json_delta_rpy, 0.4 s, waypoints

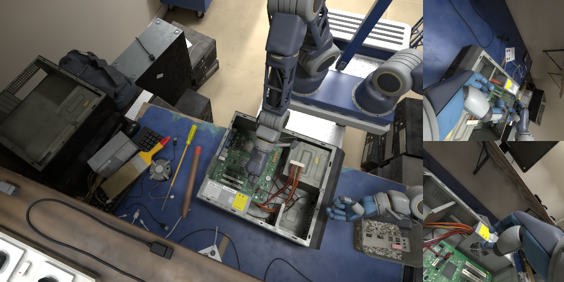R 666 -193 166, 36 4 -93, 93 -13 35, 12, tips 13 22 104, 13 57 105, 5 36 62, -8 34 56. L 681 22 241, 4 -99 11, -49 7 87, 15, tips 14 -20 90, 14 -59 91, 5 -37 63, -8 -34 56. Camera 853 -217 959, -31 -19 -93, -36 93 -7

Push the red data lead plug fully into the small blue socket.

{"right": {"position": {"x": 1.2, "y": -3.7, "z": 24.5}, "rotation": {"roll": -5.0, "pitch": -5.5, "yaw": -2.1}, "thumb": {"thumb_x": 0.2, "thumb_y": -0.1, "thumb_z": 0.0}, "index": {"index_x": 0.0, "index_y": -0.4, "index_z": -0.1}, "middle": {"middle_x": -0.1, "middle_y": -0.2, "middle_z": -0.5}, "ring": {"ring_x": 0.0, "ring_y": -0.1, "ring_z": -0.4}}, "left": {"thumb": {"thumb_x": -0.5, "thumb_y": -0.2, "thumb_z": -0.1}, "index": {"index_x": 0.0, "index_y": 0.2, "index_z": 0.1}, "middle": {"middle_x": 0.0, "middle_y": 0.0, "middle_z": -0.1}, "ring": {"ring_x": -0.1, "ring_y": 0.3, "ring_z": -0.2}}}
